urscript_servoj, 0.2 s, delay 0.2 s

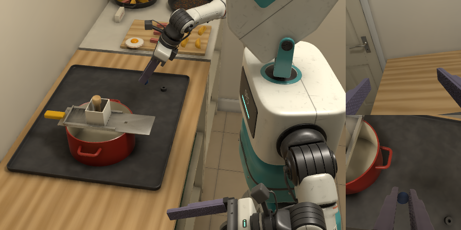R joints 94 88 -80 135 -106 84 59, 418 -377 165, 48 -12 -87, -23 -97 0, 20. L joints -10 41 72 144 -95 88 2, 369 408 308, 93 -15 -33, -16 -99 -2, 128. Torso joints 366. Base. Camera 392 948 1054, -4 -78 -62, -100 6 0
servoj([1.6331, 1.5433, -1.3949, 2.3520, -1.8503, 1.4741, 1.0336]) # right
rq_move(215) # right
servoj([-0.1670, 0.7230, 1.2542, 2.5108, -1.6641, 1.5381, 0.0386]) # left
rq_move(0) # left
set_torso([0.366])
set_base([0.000, 0.000, 0.0000])

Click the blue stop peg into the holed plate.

servoj([1.6980, 1.1588, -1.4672, 2.2943, -1.8959, 1.5884, 1.3375]) # right
rq_move(255) # right
servoj([-0.1628, 0.7220, 1.2531, 2.5099, -1.6638, 1.5414, 0.0373]) # left
